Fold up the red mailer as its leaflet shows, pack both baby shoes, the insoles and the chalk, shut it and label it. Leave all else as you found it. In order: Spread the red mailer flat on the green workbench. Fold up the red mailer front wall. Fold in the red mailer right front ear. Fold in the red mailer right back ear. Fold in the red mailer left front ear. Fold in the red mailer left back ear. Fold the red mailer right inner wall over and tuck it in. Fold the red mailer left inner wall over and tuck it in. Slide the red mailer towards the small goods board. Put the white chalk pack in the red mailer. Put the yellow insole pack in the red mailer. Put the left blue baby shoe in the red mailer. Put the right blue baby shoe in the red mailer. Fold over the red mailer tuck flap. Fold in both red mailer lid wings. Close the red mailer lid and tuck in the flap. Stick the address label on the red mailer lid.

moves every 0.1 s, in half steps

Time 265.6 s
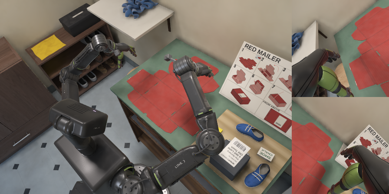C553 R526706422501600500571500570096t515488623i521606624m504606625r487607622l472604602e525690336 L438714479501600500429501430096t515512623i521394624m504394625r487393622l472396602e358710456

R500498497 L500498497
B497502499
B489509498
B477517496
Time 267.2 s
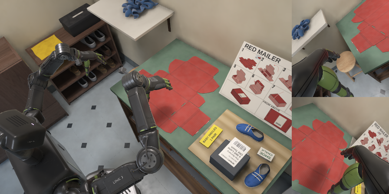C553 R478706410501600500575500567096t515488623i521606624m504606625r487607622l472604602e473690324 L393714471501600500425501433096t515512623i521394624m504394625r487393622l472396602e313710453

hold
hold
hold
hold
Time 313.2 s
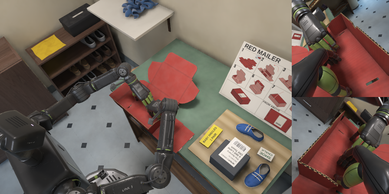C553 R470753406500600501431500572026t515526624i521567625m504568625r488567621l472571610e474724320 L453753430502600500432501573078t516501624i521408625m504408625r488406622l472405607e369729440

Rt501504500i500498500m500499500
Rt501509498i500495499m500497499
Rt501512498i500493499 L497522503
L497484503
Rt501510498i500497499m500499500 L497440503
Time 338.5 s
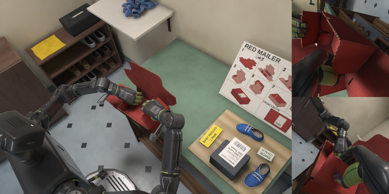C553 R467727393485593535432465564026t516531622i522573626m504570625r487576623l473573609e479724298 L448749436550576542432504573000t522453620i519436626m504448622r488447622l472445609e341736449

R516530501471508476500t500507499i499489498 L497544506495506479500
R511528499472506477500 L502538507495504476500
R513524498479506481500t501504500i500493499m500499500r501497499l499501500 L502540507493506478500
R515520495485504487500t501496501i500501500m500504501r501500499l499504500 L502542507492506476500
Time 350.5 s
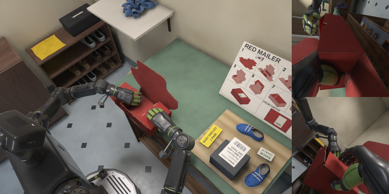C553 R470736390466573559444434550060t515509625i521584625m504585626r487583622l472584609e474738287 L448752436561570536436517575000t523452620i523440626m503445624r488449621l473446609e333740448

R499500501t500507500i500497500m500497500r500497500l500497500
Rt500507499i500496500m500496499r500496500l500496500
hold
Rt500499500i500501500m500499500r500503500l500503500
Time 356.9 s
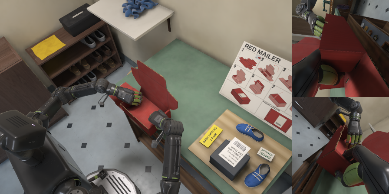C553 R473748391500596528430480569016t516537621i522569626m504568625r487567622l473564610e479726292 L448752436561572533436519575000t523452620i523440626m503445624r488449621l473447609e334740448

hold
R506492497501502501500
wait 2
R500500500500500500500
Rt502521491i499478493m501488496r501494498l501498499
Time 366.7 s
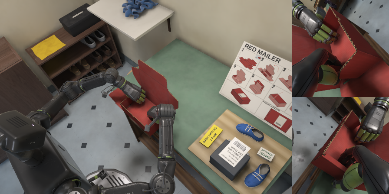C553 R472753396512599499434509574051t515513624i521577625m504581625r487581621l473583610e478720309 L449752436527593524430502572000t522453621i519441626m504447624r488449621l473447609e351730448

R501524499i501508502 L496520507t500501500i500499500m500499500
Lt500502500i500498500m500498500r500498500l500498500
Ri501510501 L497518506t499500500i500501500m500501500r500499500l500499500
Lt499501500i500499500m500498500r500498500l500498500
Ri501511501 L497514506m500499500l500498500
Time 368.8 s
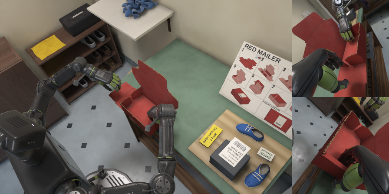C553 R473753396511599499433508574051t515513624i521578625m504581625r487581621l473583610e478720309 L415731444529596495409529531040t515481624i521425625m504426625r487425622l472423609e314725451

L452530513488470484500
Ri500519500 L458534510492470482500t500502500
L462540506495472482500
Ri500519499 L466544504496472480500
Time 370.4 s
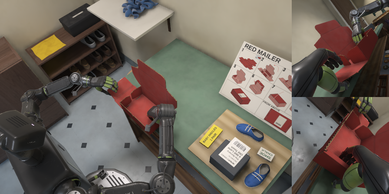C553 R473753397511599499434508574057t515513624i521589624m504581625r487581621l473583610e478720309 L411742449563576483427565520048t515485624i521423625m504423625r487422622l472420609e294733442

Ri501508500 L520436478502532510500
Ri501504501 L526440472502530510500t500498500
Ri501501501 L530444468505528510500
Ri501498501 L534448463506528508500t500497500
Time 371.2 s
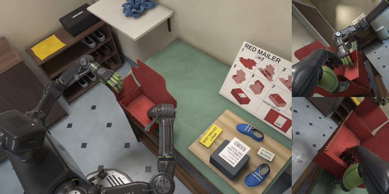C553 R472753397511599500434507574057t515513624i521590625m504581625r487581621l473583610e478720309 L424721433544582465438557554046t515484625i521423625m504423625r487424622l472421610e326731451

Ri501490501 L547488451497520489500t501486498i500507499m500504499e559514494
Ri501489500 L549500452491520481500t500491498i500504499m500502499e553530486
Ri500487500 L538506464491514481500t499503500i500499500m501500500r500497500l500497500
Ri500486500 L519504482494506489500t499508501m500499501
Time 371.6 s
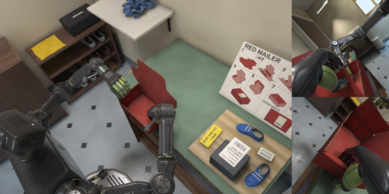C553 R472753398510599500434507574056t515513624i521588625m504581625r487581621l473583610e478720309 L433720424548575455453566559035t516477623i521428625m504426625r487427622l472425610e337735449

Ri500485500 Lt499507501
Ri500484499 Lt499505501
Ri501483499 Lt499504501
Ri501482499
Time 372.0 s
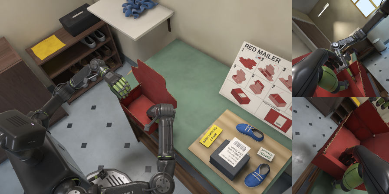C553 R472753398511599500434507574054t515513624i521583625m504581625r487581621l473583610e478720309 L434720423549574454454567558043t515483625i521425625m504425626r487425622l472423609e338736449

hold
Ri500488500 Lt500499500
Rt501501500i500492500
Ri500495500 Lt500498500
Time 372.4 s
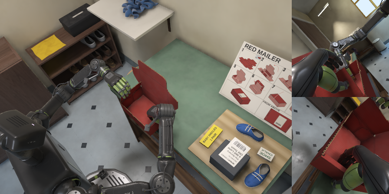C553 R472753397511599499434508574049t515512624i521573625m504581625r487581621l473583610e478720309 L434720423549574454454567558044t515484625i521425625m504425626r487425622l472423609e338736449

Ri500499500
Ri500502501 Lt500498499
Ri500504501 Lt500495499i500502500m500503499r500503500l500502500
Ri500506502 L504506501497502494500t501492499i500503500m500502499
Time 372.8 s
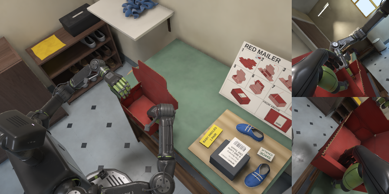C553 R472753397511599499434509574047t515513624i521571624m504581625r487581621l473583610e478720309 L434721423549574454454567558043t515483624i521426625m504425625r487425622l472423609e338736449

Ri500508502 L507516504495502490500t501483497i500507499m500504499r500504500l500504500
Ri500510502 L510522504503502494500t502474494i499511498m500506499r500503500
Ri500511502 L510520504513500504500t502472491i499514496m500508498r500503500l500504500
Rt500501501i501513502m501499501 L511522502520498513500t502473490i499517496m500510498r500504500l500504500
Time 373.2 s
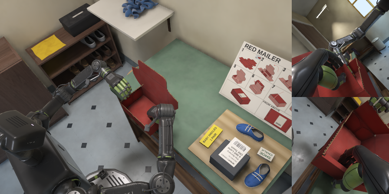C553 R472753397512599499434509574048t515513624i520572625m504581625r487581621l473583610e478720309 L435723424550574455457567561021t516463621i521429625m504427625r487430622l472427609e339738448

Ri501514501m500499500 L512526505526496521500t502483493
Ri502515501 L510524509529494524500t501493498i499516496m501511497r500505500l500505500
Rt500500499i502515501 L508516510529494524500t499501503m501506499r500506500l500506500
Ri502516501 L502510510529494524500t499507505i500505499m500502500r500503500l500503500
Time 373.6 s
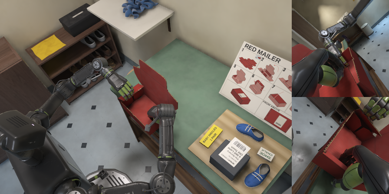C553 R473753397512599499434509575048t515514625i521575625m504580625r487581621l473583610e478720309 L436728426535590476444541572000t518448615i521440623m505440622r487436622l472434610e342730450

Ri502516501m500501500 L499508510531494523500t498518508i500496501m500495502r500497500l501497500
Ri502517501 L498506509531494523500t497526508i500491502m499491502r500493500l501493500
Ri502518500 L495506509528496523500t498524507i500491502m500493502r500495500l500495500
L492508512523496519500t499523503i500489501m500493501r500494500l500494500e510468504
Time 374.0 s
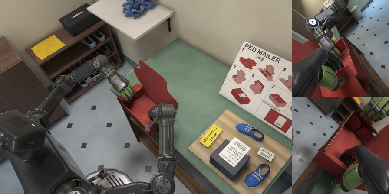C553 R473753397512599499434509575049t515514624i521576625m504581625r487581621l473583610e478720309 L435730428522598495437518576022t515470623i521433625m504432625r487431622l473429610e346722452

Ri502519500 L492508515517496511500t500516502i500495501m500497501r500497500l500497500e502476504
Ri501519500 L492508515t500516500i500494500m500494500r500494500l500494500
Ri501520500 L491510513498502496500
L491512513491502492500t500509499i500495500m500494500r500494500l500494500
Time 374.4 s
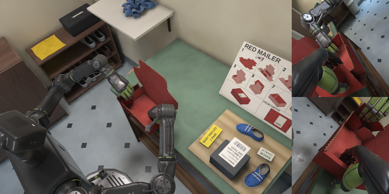C553 R473753396512599499434509575050t515514624i521577625m504581625r487581621l473583610e478720309 L432732432519598501436511576051t514491624i521425625m504425625r487424622l472422610e344720452

Ri502521500 L494512513487502488500t501507499i500494500m500493500r500494500l500494500
L496514510482504484500t501503499m500495500
Ri502522500 L500518506476506478500t501500500i500501500m500501500r500501500l500501499
L507520498478504480500t501488501i500506500m500504500r500508500l500508499
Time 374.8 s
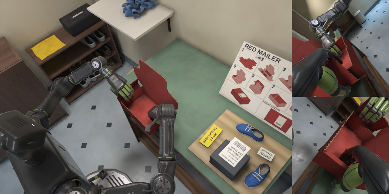C553 R473753396512599499434509575050t515514624i521578625m504581625r487581621l473583610e478720309 L432736433531594487441530575060t515496624i521421626m504422625r487421622l472420609e339726452

L514520494485502487500t501487501
L517516491497502497500t500488500i500505499l500505500
L518516489507500507500t500489499i500504499m500503499r500504500
Ri502522499 L517522491518496516500t500487499
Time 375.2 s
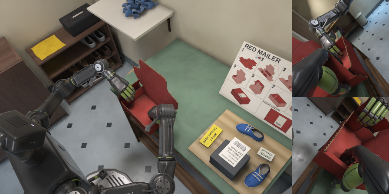C553 R473753396512599499434509575050t515514624i521578625m504581625r487581621l473583610e478720309 L435738431533594486442531575051t516492624i521428625m504425625r487428622l472425609e340729451

L514524494522494523500t500483499m500503500
Ri502522499 L513528495524494524500t500481499m500502500
L513530498522494523500t501480498i500501500
L510530504518494519500t501479498
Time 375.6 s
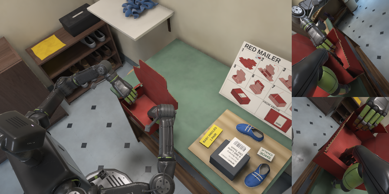C553 R473753396512599499434509575052t515514624i521581625m504581625r487581621l473583610e478720309 L436741430516598509436504577049t515493624i521429625m504428624r487430622l473425609e346724451

L509532508511494515500t502477498i500502500m500501500
L508532510503494511500t501478499i500504500e507498498
Ri503518499 L506532511t501477498i500505499e500500500
L506532511496494504500t501476498m500501500e494506500
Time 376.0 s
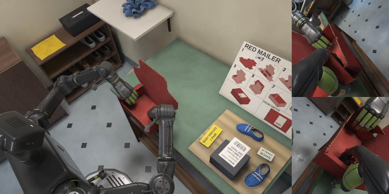C553 R473752396512599499434509575053t515514624i521583625m504581625r487581621l473583610e478720309 L435743432512598515435496576047t515493623i521434624m504429624r487430622l473424609e348721451

Ri503516499 L506530511494494503500t501474498i500503499e496514499
L508528510493496502500t502473498m500502500
Ri503515499 L509528508t502472497
Ri503514500 L507526507493496502500t502470497i500502500
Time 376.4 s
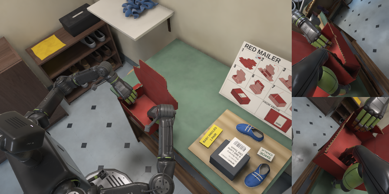C553 R473752396512599499434509575053t515514624i521583625m504581625r487581621l473583610e478720309 L435744433513598516436496576045t515493623i521435623m504430624r487430622l473424609e347721452

L507524507493496499500m500501499
Ri502513500 L507524507t502469496i500503499
Ri502513500 L509524505t501468496m500501499
Ri502512499 L509522505494496500500t501467495i500502499
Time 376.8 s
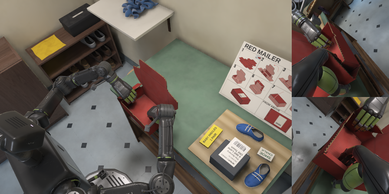C553 R473752396512599499434508575053t515514624i521583626m504581625r487581621l473583610e478720309 L434744434514598515435498576042t516492623i521438623m504432623r487430622l473424609e345722452

L507522504493496499500t501466495i500502500m500501500
Ri502512499 Lt502465495l500503500
Ri502511500 L510520501t502464494i500502500m500501500
Li500503499
Ri501510500 Lt502462493m500501500
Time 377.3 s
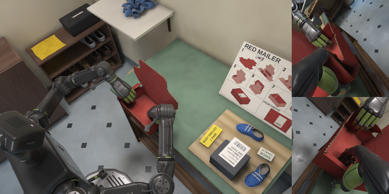C553 R472753396512599499434508575052t515514624i521582625m504581625r487581621l473583610e478720309 L433744434516598514435499576039t516491623i521439623m504433623r487430622l473425609e344723452

Lt502461492i499504498l500503501
hold
Ri501509501
R501526499 Li500503499l500503500
hold
R501526499494500497500i502509500
Ri502509500
hold
L511520499t501469495i500503499
Ri502509500 L510514501493496502500t500488500i500501500l500501500
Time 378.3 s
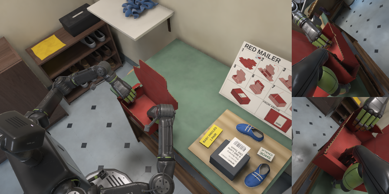C553 R472752397512599499434508575052t515514624i521581626m504581625r487581621l473583610e478720309 L433744434516598514436499576039t516490623i520439622m504433623r487430622l473424609e344723452

Ri502508500 L506508503490494499500t500501500i500499500m500499500r500499500l500499500
L504502504490494499500t500502500i500497500m500497500r500497500l500497500
L503496506490494499500t500499500i500499500m500499500r500499500l500499500
L500490506490494499500t500500499i500497500m500497500r500497500l500498500
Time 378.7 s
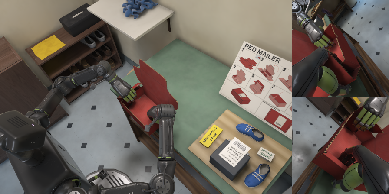C553 R473753397511599499434508575052t515514624i521582625m504581625r487581621l473583610e478720309 L434744434517598510435504576045t516494624i521437622m504431623r487428622l473421609e343723452

R501526496i501506501 L496486507490496499500t500503499i500491501m500492500r500492500l500493500
L496486507490496499500t500505500i500479502m500485501r500487500l500491501
Ri501505501 L497486506491496498500t499503501i500483502
L497488503493498496500i500485501m500489501r500491500l499495500
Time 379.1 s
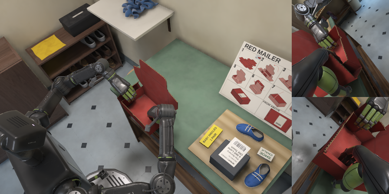C553 R473753397511599499434508575052t515514624i522582625m504581625r487581621l473583610e478720309 L433741435519598504433509574061t516498623i521423624m504421624r487418622l473413609e341723452

L500492500491500495500i500491501m500492501r500493500l500497499
Ri500505501 L501496499490502493500t500499501i500493501m500493501r500494500l499496499
L500494500490502491500t500500501i500495500m500495500r500495500l500497499
Ri500504500 L500494497490502491500t500501501i500496500m500495500r500496500l499495498
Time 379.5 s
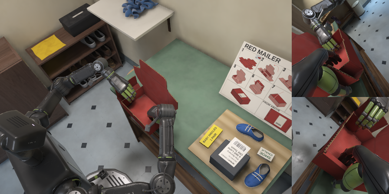C553 R472753397511599499434508575052t515514624i522581626m504581625r487581621l473583610e478720309 L433739435523597498434518573073t515499624i521411626m504410625r487410622l473410609e339725452

Ri500504500 L500498497490502491500t500504500i500494500m500494500r500495500l500494498
L501498499491502492500t500504500r500496500
L501496499490502491500t500505500i500494500m500495500r500494500l499494497
Ri500504501 L501494499490502491500
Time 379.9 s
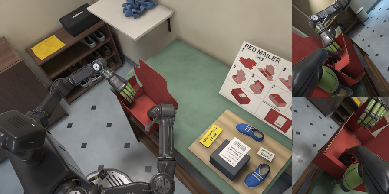C553 R472753397511599499434508575052t515514624i521581625m504581625r487581621l473583610e478720309 L433739434530595490437528573084t515503625i521404626m504404625r487404622l473404606e337728452

L501496499490502491500t500504500i500495500m500495500r500494500l500496498
L503494497487502488500l500498499
Ri500503501 L500492497484504485500t500504499i500496499m500494500r500495499l500497499
L500488497481506482500m500496500l500497499
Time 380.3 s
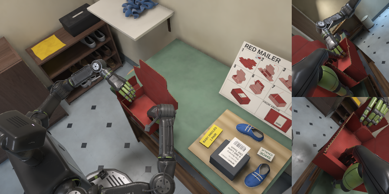C553 R472753397511599499434508574052t515514624i521581625m504581625r487581621l473583610e478720309 L433737434540589479442542570096t515509624i521398625m504398625r487397622l472399604e335732451

L500484497478504480500t501504499i500496499m500496500r500496500l500496498
L500482497476504478500t501503499l500498499e490524491
L501482496475506477500m500498500e494526489
L504482493473506476500
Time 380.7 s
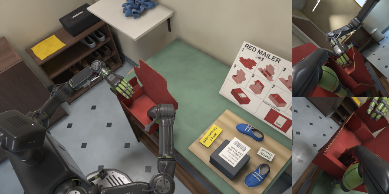C553 R472753397511599499434508574052t515514624i521581625m504581625r487581621l473583610e478720309 L433733433551579465452560564096t515514622i521395624m504394625r487393622l472396602e334738449

Ri501503501 L507482490473506476500
L511482485473506476500
L513486482475506477500t500498501
L509494487484502485500t500497501
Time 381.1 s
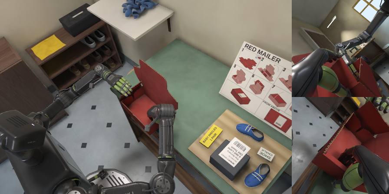C553 R472753397511599499434508575051t515514624i521580626m504581625r487581621l473583610e478720309 L435728429563557447470581550096t516515622i521395625m504394625r487393622l472396602e336747444

L505498494
Lt500497501
Lt500496501
hold
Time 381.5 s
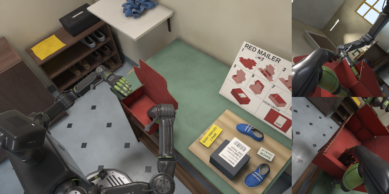C553 R472753397511599499434508575051t515514624i521580626m504581625r487581621l473583610e478720309 L436728429564554445472583548096t516514622i521395625m504394625r487393622l472396602e337748443

hold
Lt499496502
R503526494
hold
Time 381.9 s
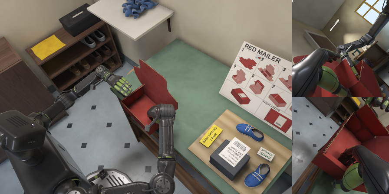C553 R472753397511599499434508575051t515514624i521580626m504581625r487581621l473583610e478720309 L436728429564554445472583548096t515513623i521395625m504394625r487393622l472396602e337748443

Ri500504500
L501500499t499498501i500501500r500504500l500503501
L501502499501502501500t500493502i500504501m500502500r500507500l500505503
L501504501t500492502i500504501l500504502
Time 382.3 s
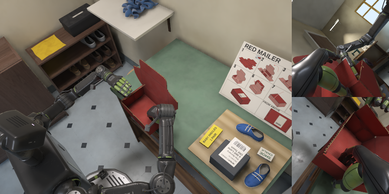C553 R472753397511599499434508575052t515514624i521581625m504581625r487581621l473583610e478720309 L436728429564554445472582549096t515511623i521400626m504394625r487397622l472398604e337748443

Ri500503501 L503506503503502503500t500492502i500501500m500503500r500504500l500503502
L503506503503502503500t500493502i500499500m500503500r500503500l500503501
L503504503503502503500i500499499m500503500r500503500l500501501
L501504501503502503500t499495501
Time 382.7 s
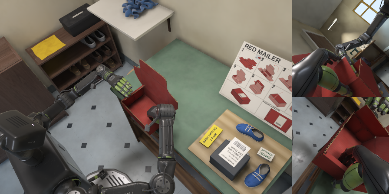C553 R472753397511599499434508574052t515514624i521581625m504581625r487581621l473583610e478720309 L436729429562557446471581551090t516505625i521403627m504398625r487402622l472403606e337747444

L501506501503502503500m500502500
L502506504503502503500t499496501i500501500m500502500r500502500
L503506503503502503500i500502500m500502500l500501501
L503506503503502503500t500497500
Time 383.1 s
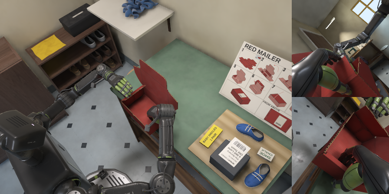C553 R472753397511599499434508574052t515514624i521581625m504581625r487581621l473583610e478720309 L435731430560559446470579553085t515501626i521404626m504400625r487404622l472403606e338746444

L501506501503502503500r500501500
L501504501503502503500m500501500
L502504504503502503500t500499500i500502500m500502500r500502500l499500500
L502506504504502504500t500498500
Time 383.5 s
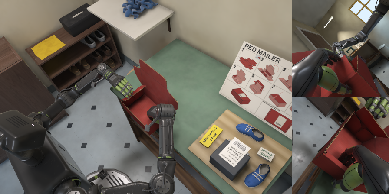C553 R472753397511599499434508574052t515514624i521581625m504581625r487581621l473583610e478720309 L435732431558562446469577555081t516499626i520405626m504401625r487405622l473406607e339745445

L503508500507500507500m500502500r500502500
Ri501503501 L504506498512500508500i500502500l500499500
L506508497519498515500t500499500r500502500l500499500
Ri501503502 L508510494525496520500t500498500i500503500m500502500l500501500e498464517
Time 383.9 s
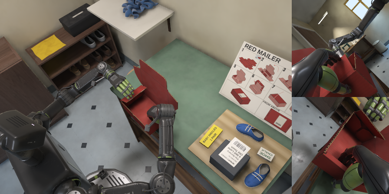C553 R472753397511599499434508574052t515514624i521580625m504581625r487581621l473583610e478720309 L436734431553570453464569562078t516497626i520406626m504403625r487407622l472406607e340742446

L508508494528494523500t500496500i500503500
L508510494528494523500t500495500i500504500m500502500r500501500
L510512495528494523500t500494500i500505500m500503500r500502500
L510512495529494524500t500494500i500505500m500504500r500502500l499498500
